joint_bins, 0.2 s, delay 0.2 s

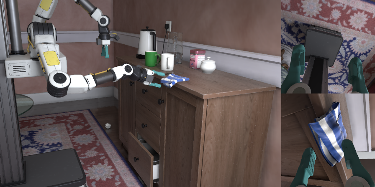R joints 91 134 85 107 15 -29 -55, 588 -318 808, 96 -1 -28, 28 -5 96, 44. L joints -24 18 0 114 0 48 24, 402 26 895, 0 0 -100, 0 -100 0, 72. Torso joints 572. Camera -12 -1481 1109, 38 88 -28, 92 -39 1

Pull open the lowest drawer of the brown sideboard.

128 128 128 128 128 128 128 156 128 128 128 128 128 128 128 255 128
